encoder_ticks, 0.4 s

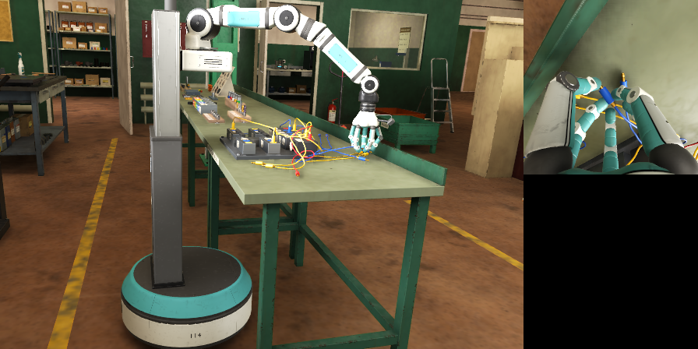R joints 29 79 51 0 50 160, 663 -338 907, 0 0 -100, -99 16 0, 44, tips 0 -37 146, 13 -4 147, 17 23 147, -15 19 147, -12 -3 147. Torso joints 893. Base. Camera -199 -1914 1259, 26 93 -26, 96 -26 4
2382,2945,2631,2049,2613,3870,44,0,-37,146,13,-4,147,17,23,147,-15,19,147,-12,-3,147,893,0,0,2048

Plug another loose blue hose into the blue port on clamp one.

2382,2946,2630,2049,2613,3870,38,0,-31,148,9,-3,145,12,17,146,-12,16,147,-7,-3,145,893,0,0,2048
